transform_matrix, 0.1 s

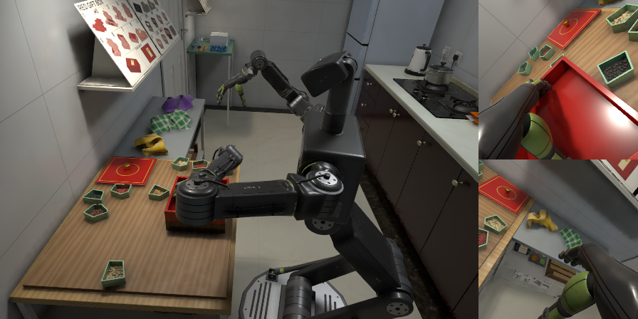R 422 -413 241, 0 0 -100, 100 0 0, 96, tips 15 -12 123, 21 106 124, 4 106 125, -13 107 122, -28 104 102. L 416 66 71, 0 2 -100, -100 -1 0, 96, tips 14 32 111, 21 -126 111, 3 -128 111, -13 -129 107, -30 -122 87. Base. Camera 129 897 798, 16 -83 -54, -98 -21 4
right matrix: -0.001 1.000 -0.003 0.422 1.000 0.001 0.002 -0.413 0.002 -0.003 -1.000 0.241; gripper: 0.096; thumb: 0.015 -0.012 0.123; index: 0.021 0.106 0.124; middle: 0.004 0.106 0.125; ring: -0.013 0.107 0.122; little: -0.028 0.104 0.102
left matrix: 0.008 -1.000 -0.002 0.416 -1.000 -0.008 0.022 0.066 -0.022 0.001 -1.000 0.071; gripper: 0.096; thumb: 0.014 0.032 0.111; index: 0.021 -0.126 0.111; middle: 0.003 -0.128 0.111; ring: -0.013 -0.129 0.107; little: -0.030 -0.122 0.087
base: 0.000 0.000 0.000

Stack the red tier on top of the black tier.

left matrix: 0.009 -1.000 0.001 0.416 -1.000 -0.009 0.025 0.065 -0.025 -0.001 -1.000 0.073; thumb: 0.015 0.029 0.112; index: 0.021 -0.124 0.112; middle: 0.004 -0.124 0.113; ring: -0.012 -0.125 0.110; little: -0.029 -0.120 0.090
